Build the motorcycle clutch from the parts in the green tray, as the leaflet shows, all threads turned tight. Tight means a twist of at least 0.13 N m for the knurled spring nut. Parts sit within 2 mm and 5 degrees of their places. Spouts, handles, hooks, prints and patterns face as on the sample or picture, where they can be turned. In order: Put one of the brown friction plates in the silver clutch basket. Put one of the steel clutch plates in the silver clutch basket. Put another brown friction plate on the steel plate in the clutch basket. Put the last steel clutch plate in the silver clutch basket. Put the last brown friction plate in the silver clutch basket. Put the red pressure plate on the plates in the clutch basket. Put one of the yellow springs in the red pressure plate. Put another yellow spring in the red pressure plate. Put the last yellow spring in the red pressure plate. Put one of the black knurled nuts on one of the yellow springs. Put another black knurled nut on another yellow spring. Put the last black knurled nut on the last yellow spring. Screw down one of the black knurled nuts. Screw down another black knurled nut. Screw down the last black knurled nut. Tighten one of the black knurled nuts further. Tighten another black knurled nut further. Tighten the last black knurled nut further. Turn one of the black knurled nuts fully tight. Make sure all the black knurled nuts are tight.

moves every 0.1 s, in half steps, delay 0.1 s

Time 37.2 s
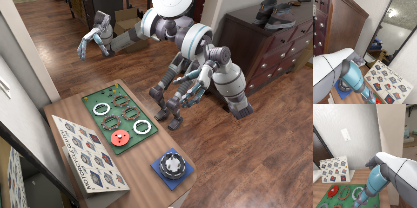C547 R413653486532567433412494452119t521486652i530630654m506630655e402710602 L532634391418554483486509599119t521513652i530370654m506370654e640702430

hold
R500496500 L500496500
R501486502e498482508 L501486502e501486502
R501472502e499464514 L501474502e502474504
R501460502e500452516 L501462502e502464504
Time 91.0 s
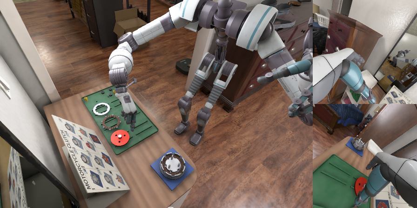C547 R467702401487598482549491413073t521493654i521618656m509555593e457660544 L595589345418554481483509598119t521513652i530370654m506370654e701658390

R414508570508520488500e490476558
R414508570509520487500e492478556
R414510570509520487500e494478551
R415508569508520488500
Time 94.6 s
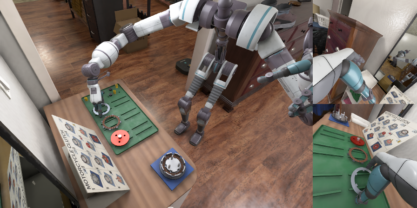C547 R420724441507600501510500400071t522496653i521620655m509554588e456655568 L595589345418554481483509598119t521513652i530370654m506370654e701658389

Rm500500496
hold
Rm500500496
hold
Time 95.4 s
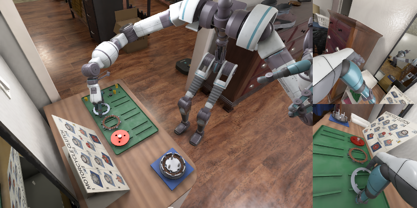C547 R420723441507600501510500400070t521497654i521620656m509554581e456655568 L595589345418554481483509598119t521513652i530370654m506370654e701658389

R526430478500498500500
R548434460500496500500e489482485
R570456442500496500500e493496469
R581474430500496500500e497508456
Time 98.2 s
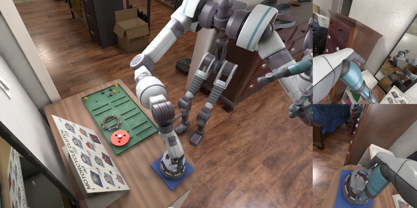C547 R531702345507600502528500404070t521497654i521619656m509555581e485662477 L595589345418554481482509598119t521513652i530370654m506370654e701657389

hold
R499500501
hold
R500504500
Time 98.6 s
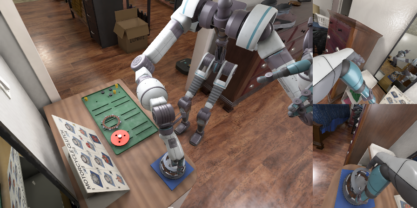C547 R531704345507600502528500404070t521497654i521619656m509555581e487664476 L595589345418554481483509598119t521513652i530370654m506370654e701658389

R500518500
R499532501e502506504
R499534501
R499524499
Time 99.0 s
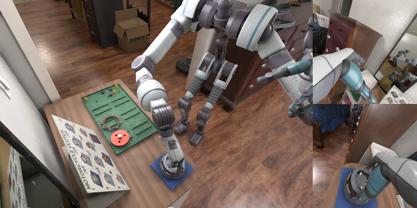C547 R531709345507600502528500404070t521497654i521619656m509555581e487665477 L595589345418554481483509598119t521513652i530370654m506370654e701658389

R500514500
hold
hold
Rt499502500i500498500
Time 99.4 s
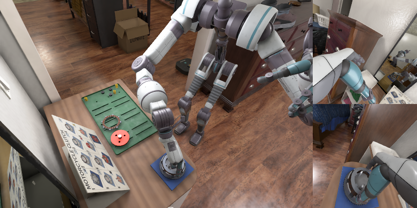C547 R531711345507600502528500404070t522497654i521619656m509555581e488666477 L595589345418554481483509598119t521513652i530370654m506370654e701658389

Rt500499500i500499500
Ri500501500
hold
Rt500499500i500501500
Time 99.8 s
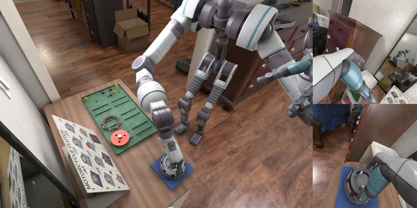C547 R531711345507600502528500404071t521496653i521620655m509555581e488666477 L595589345418554481483509598119t521513652i530370654m506370654e701658389

Rt500498500i500501500
hold
Ri500499500
hold
Ri500501500
hold
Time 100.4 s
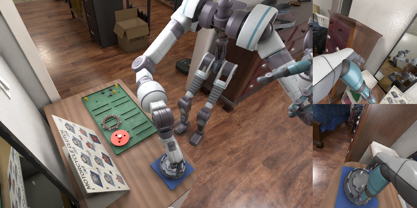C547 R531711345507600502528500404072t521494653i521618656m509555581e488666477 L595589345418554481483509598119t521513652i530370654m506370654e701658389

hold
Ri500504499
hold
Ri500501500
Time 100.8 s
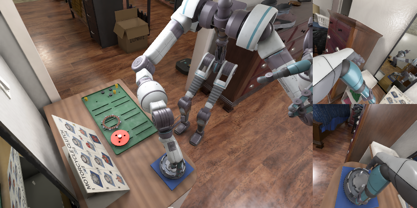C547 R531711345507600502528500404074t521494653i521621655m509555581e488666477 L595589345418554481483509598119t521513652i530370654m506370654e701658389

hold
hold
Rt500498500i500502500
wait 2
Rt500498500i500502500m500499504
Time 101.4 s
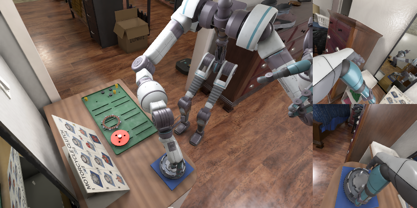C547 R531711345507600502528500404076t521492653i521621655m509555581e488666477 L595589345418554481483509598119t521513652i530370654m506370654e701658389

Ri500504499m500500507
Ri500504499m500499509
Rt500498500i500503499m500500507
Rm500500505
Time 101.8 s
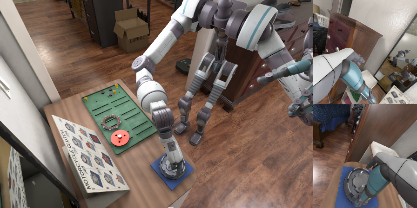C547 R531711345507600502528500404079t521490653i521625654m509554589e488666477 L595589345418554481483509598119t521513652i530370654m506370654e701658389

Ri500501500
hold
Rm500500501
hold
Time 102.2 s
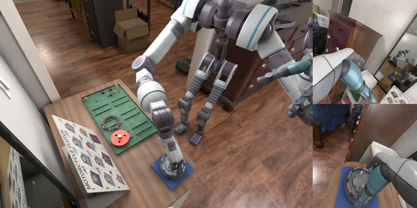C547 R531711345507600502528500404080t521489653i521626654m509554592e488666477 L595589345418554481483509598119t521513652i530370654m506370654e701658389

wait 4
R500486500t500502501i500496501
R499468501t500506502i500492502m500500499
R490444507499498501500t500503501i500497501m499500500
R477432519497498506500i500498501m499500500
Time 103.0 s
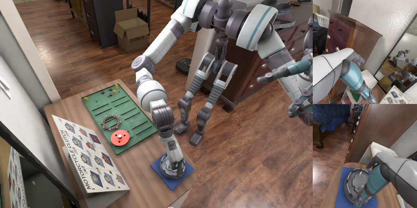C547 R531708345507600501528500404077t521491653i521623655m509554593e487665477 L595589345418554481483509598119t521513652i530370654m506370654e701658389

R453444539496498510500t500505501i500494501m500500498
R434470556495498514500t500511502i500487502m501500496
R422492564495498517500t500512502i500487502e442490569
R421504566495496517500t500495498i500508498m500500502e445490572
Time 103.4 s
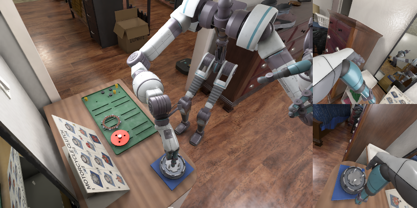C547 R522697352500600498529498404067t521497655i521615656m508554591e478661484 L595589345418554481483509598119t521513652i530370654m506370654e701658389

R421510566495496517500t500491498e451494577
R421510566495498517500e455496578
R421510566495498517500e459494580
R421514566495496517500e464494581
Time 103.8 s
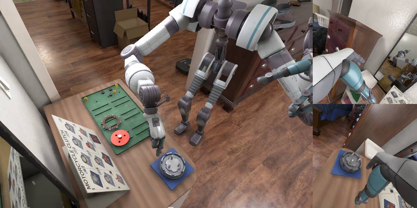C547 R504698366486599493531498405074t521493654i521622655m508554592e467660501 L595589345418554481483509598119t521513652i530370654m506370654e701658389

R419512564496496516500e466490581
R419512564496498516500e469490581
R419512564495498517500e472488583
R421514566495496517500e474488585
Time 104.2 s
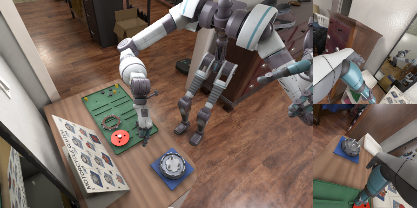C547 R486700380475596489534498406076t521492653i521623654m508554593e460658519 L595589345418554481483509598119t521513652i530370654m506370654e701658390

R421512566495496517500e477486584
R421512566494498516500e481484583
R420510563492498517500
R419512564494498519500
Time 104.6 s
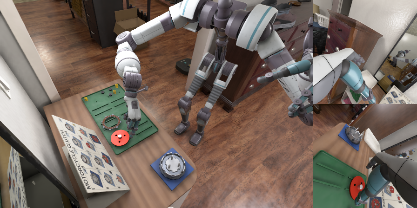C547 R469703394463592484536498407076t521492653i521623654m508554593e455655537 L595589345418554481483509598119t521513652i530370654m506370654e701658389

R421516566495498517500
R422520564495496517500
R429536557494496516500
R441552549495498514500
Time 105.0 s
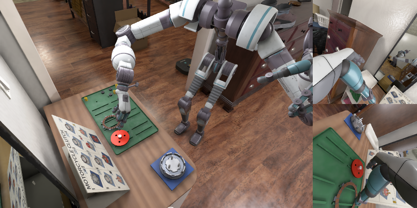C547 R449706409451584478539499408076t521492653i521623654m508554593e453651558 L595589345418554481483509598119t521513652i530370654m506370654e701658389

R460554531496498510500
R479542516499500507500e505506515
R495524506
hold
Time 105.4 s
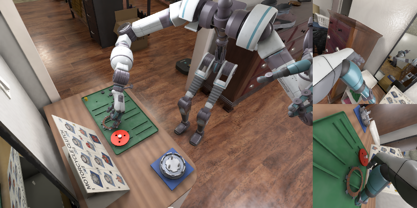C547 R441716415446581476540499408076t521492653i521623654m508554593e454653563 L595589345418554481483509598119t521513652i530370654m506370654e701658389

hold
R500500500
R500502500t500499500i500502500
R500512500
R500520500t500499500
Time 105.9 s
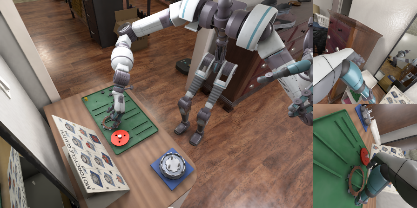C547 R441717415445580476539500408076t521492653i521624654m508554593e454653563 L595589345418554481483509598119t521513652i530370654m506370654e701658389

R500528500
R500530500
R501526499
R500516500
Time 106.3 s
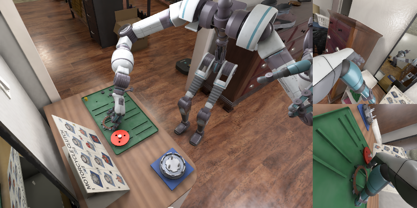C547 R441722415445580476539500408078t521491653i521625654m508554593e456655562 L595589345418554481483509598119t521513652i530370654m506370654e701658389

hold
hold
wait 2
Rt500502500i500496500
Rt500504500i500495500
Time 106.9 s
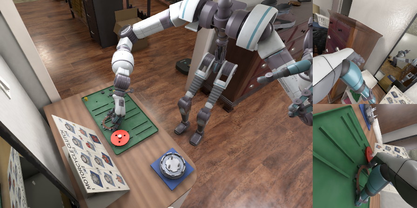C547 R441724415445580476539500408078t521491653i521625654m508554593e456656562 L595589345418554481483509598119t521513652i530370654m506370654e701658389

Ri500495500
Rt501500500i500499500
Rt501503501i500496501m500500499
Rt501505502i500495502m500499496
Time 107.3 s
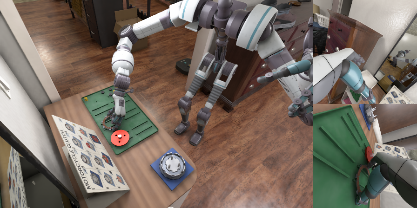C547 R441724415445580476539500408073t521493653i521621654m508554593e456656562 L595589345418554481483509598119t521513652i530370654m506370654e701658389

Rt500506501i500494501
Rm500500496
Rm500500496
Rm500500496
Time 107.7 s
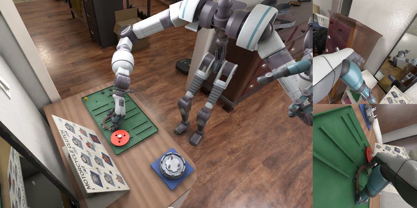C547 R441724415445580476539500408072t521494654i521619655m508554589e456656562 L595589345418554481483509598119t521513652i530370654m506370654e701658389

Rm500500496
R501496499
R501486499m500501497
R505466494500496500500
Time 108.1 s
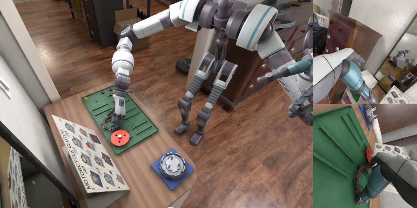C547 R441724415445580476539500408072t521494653i521619655m508554584e456656562 L595589345418554481483509598119t521513652i530370654m506370654e701658389

R512442490500494500500
R530434479500490500500
R554444462500486500500
R571458446500482500500
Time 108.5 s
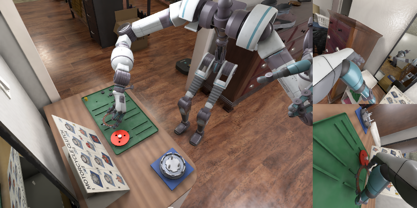C547 R444714413446580474543500410072t521494653i521619655m508555582e454652561 L595589345418554481483509598119t521513652i530370654m506370654e701658389

R578472439500482500500e496500442
R581480439499482499500
R581482439500482500500
R582484440501482499500
